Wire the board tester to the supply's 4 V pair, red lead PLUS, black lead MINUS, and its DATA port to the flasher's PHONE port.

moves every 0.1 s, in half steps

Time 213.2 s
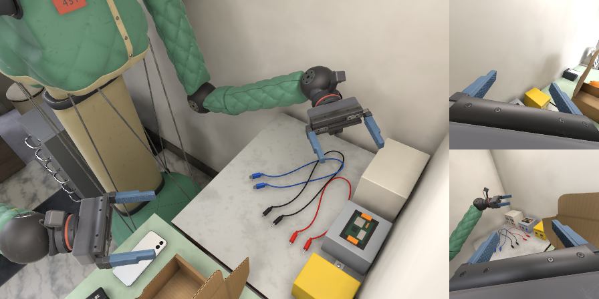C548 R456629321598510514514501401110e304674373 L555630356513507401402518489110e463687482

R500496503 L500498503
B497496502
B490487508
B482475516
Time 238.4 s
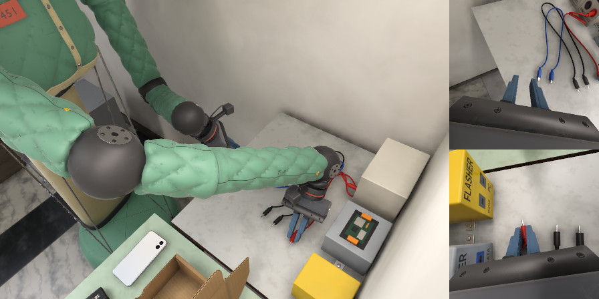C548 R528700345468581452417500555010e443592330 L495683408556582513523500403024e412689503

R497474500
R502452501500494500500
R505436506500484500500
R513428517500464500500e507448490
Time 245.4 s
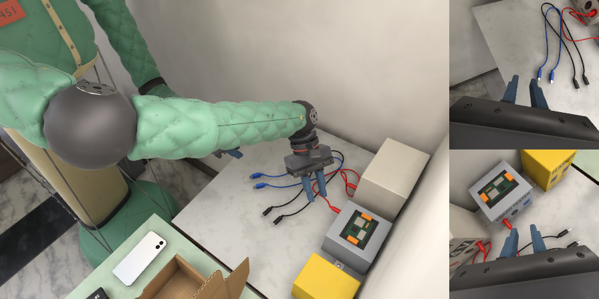C548 R544680362517581444404500471026e446570328 L495683408556582513523500403024e412689503

R444500498500584500500e511550533
R447510501500582500500e506554532
R446522502500582500500e501562528
R446534505500582500500e499572529
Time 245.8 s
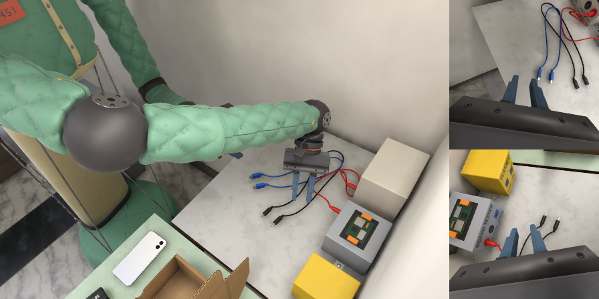C548 R533683362482582445405500531026e447579332 L495683407556582513523500403024e412689503

R454536506500572500500e497568525
R460534503499560502500e495560524
R469528505500546500500e496550519
R479520505500530500500e497536518
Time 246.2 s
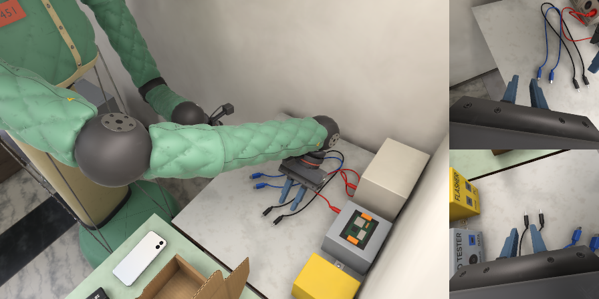C548 R525690363460581458428500569026e445590334 L495683407556582513523500403024e412689503

R489508502500516500500
hold
hold
hold
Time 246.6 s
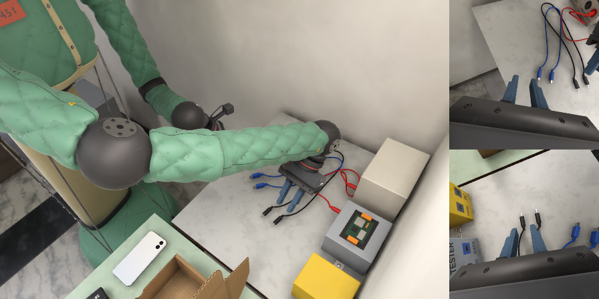C548 R524692364457581461433500574026e445592335 L495683408556582513523500403024e412689503

R492500494
R488504489
R481512481501502498500
R478518476
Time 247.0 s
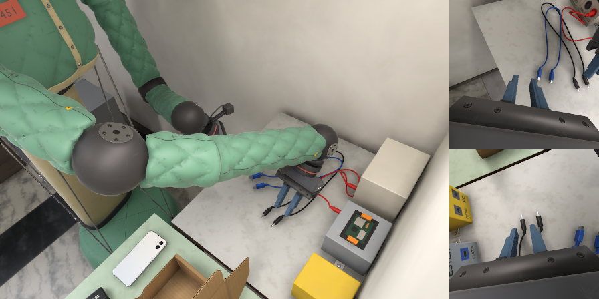C548 R522694361457582462433500575026e443593332 L495683408556582513523500403024e412689503

R478524476
R483524485
R489520492
R492516494
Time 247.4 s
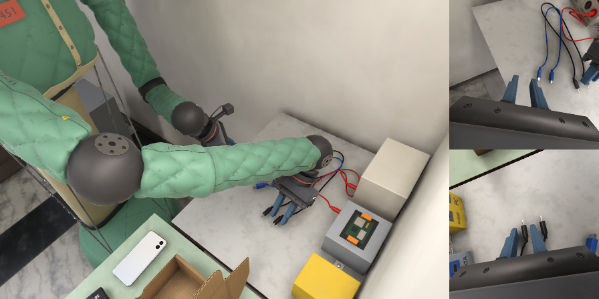C548 R519699358457582462433500575026e441596330 L495683408556582513523500403024e412689503

hold
R496500499
R497498500500500500474
hold
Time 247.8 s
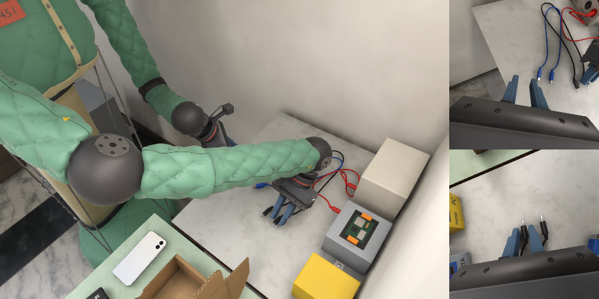C548 R519700358457582462433500575019e441596330 L495683408556582513523500403024e412689503

hold
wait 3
R497486500
R497472500e506488505
R503452502500494500500e509474502
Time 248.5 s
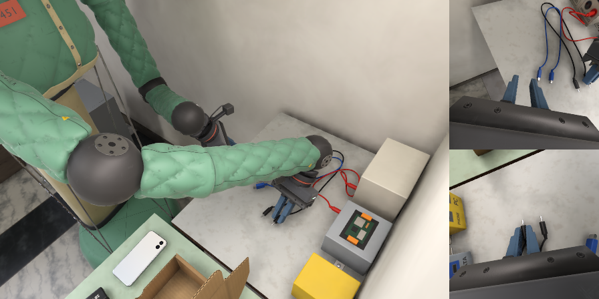C548 R519698358457582462433500575010e441595329 L495683407556582513523500403024e412689503

R512438507500484500500e514466505
R532432521500466500500e523460519
R548438533500450500500e531458535
R563446546500434500500e536458549
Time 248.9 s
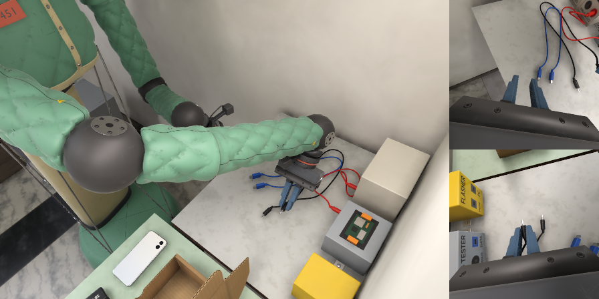C548 R525686362466582453418500558010e445585331 L495683408556582513523500403024e412689503

R572456551500424500500e532462551
R576468556500420500500e531468555
R577478554500420497500e528472550
R574488555501422498500
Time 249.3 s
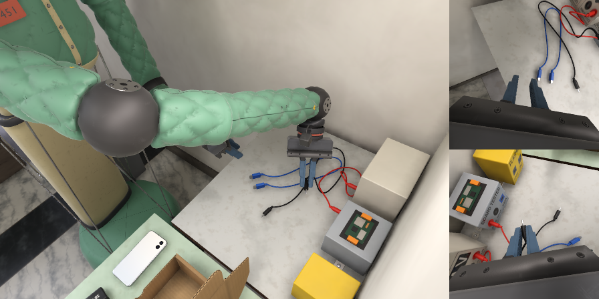C548 R541679373496582442400499506010e451576340 L495683408556582513523500403024e412689503

R576496556501420498500
R578508560501420498500
R578516560501420498500e513510537
R576524551501428498500e512518538
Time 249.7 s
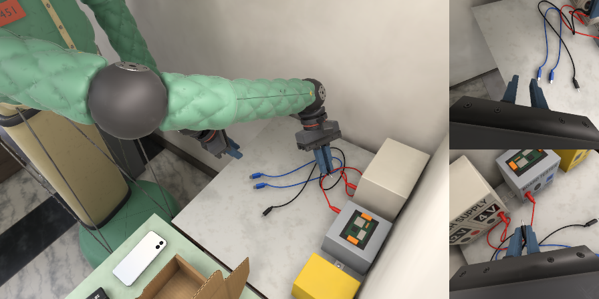C548 R558681385527582449412499452010e454574346 L495683407556582513523500403024e412689503

R576530539501436498500e505538534
R564536517501454498500e497566528
R552540496501472498500e491576526
R533532482501488498500e492562521
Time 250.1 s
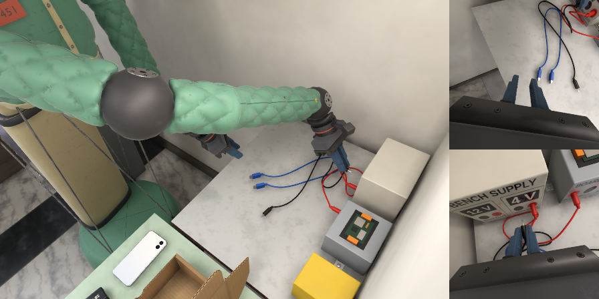C548 R572688390543582462434499425010e454582351 L495683408556582513523500403024e412689503

R517520483501496498500e497542520
R506508489
hold
hold
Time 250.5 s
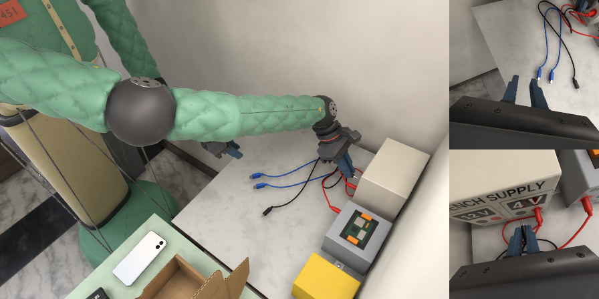C548 R575692388544582463436500423010e454586352 L495683407556582513523500403024e412689503

hold
R497498498
R501498496
R505496494
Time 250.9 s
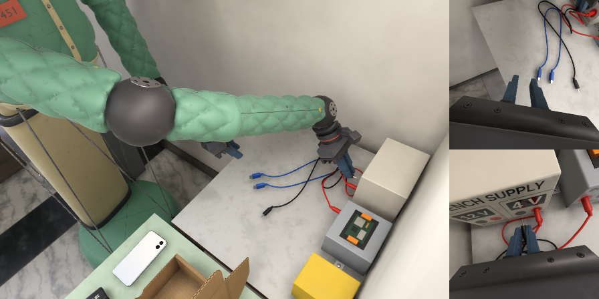C548 R575692388544582463436500423010e454586353 L495683408556582513523500403024e412689503

R506496492501502498500
R506496492
R505496494
R505496494
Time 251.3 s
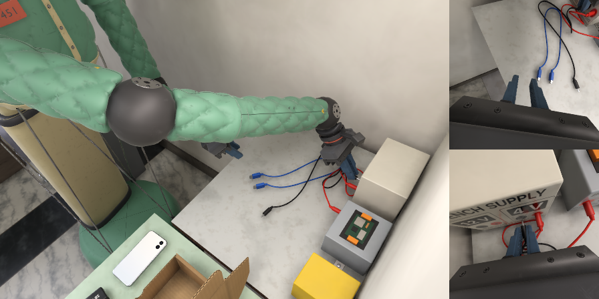C548 R577692386544582463435500424010e454587353 L495683408556582513523500403024e412689503

R506496492
R506496492
R506496492
R506496492
